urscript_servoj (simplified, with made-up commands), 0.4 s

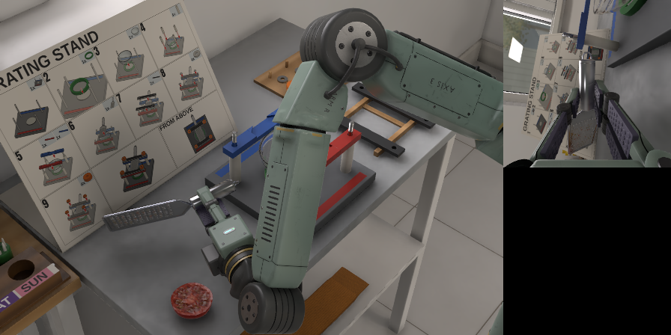R joints -52 122 -136 109 -105 115 -128, 493 433 80, 98 -13 -12, -15 -18 -97, 21. Torso joints 584. Base. Camera -204 772 882, 63 -38 -68, -51 -86 0
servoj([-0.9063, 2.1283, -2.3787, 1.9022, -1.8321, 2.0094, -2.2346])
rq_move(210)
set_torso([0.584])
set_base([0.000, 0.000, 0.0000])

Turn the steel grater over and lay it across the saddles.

servoj([-0.9491, 2.0882, -2.4541, 1.9213, -1.8875, 2.0122, -2.1923])
rq_move(229)
set_base([0.000, 0.000, 0.0001])
